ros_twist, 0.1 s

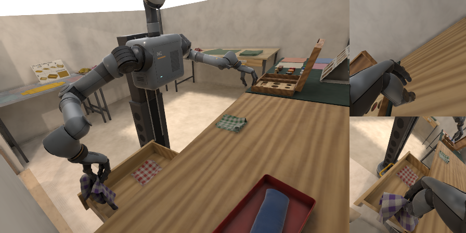R 173 -557 889, 0 -24 -97, 2 97 -24, 2, tips 16 40 122, 24 58 124, 6 59 125, -13 52 121. L 410 472 963, 21 3 -98, -96 -19 -21, 28, tips 17 -25 124, 26 -69 125, 6 -69 125, -15 -69 121. Base. Camera 749 -716 1379, -58 66 -47, 78 61 -11

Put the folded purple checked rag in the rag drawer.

right_twist: {linear: {x: -0.008, y: -0.008, z: -0.095}, angular: {x: 0.00, y: 0.00, z: 0.00}}
right_gripper: {position: 0.000}
right_thumb: {thumb_x: 0.000, thumb_y: 0.000, thumb_z: 0.000}
right_index: {index_x: 0.000, index_y: 0.000, index_z: 0.000}
right_middle: {middle_x: 0.000, middle_y: 0.000, middle_z: 0.000}
right_ring: {ring_x: 0.000, ring_y: 0.000, ring_z: 0.000}
left_twist: {linear: {x: 0.000, y: 0.000, z: 0.000}, angular: {x: 0.00, y: 0.00, z: 0.00}}
left_gripper: {position: 0.028}
left_thumb: {thumb_x: 0.000, thumb_y: 0.000, thumb_z: 0.000}
left_index: {index_x: 0.000, index_y: 0.000, index_z: 0.000}
left_middle: {middle_x: 0.000, middle_y: 0.000, middle_z: 0.000}
left_ring: {ring_x: 0.000, ring_y: 0.000, ring_z: 0.000}
cmd_vel: {linear: {x: 0.000, y: 0.000}, angular: {z: 0.00}}
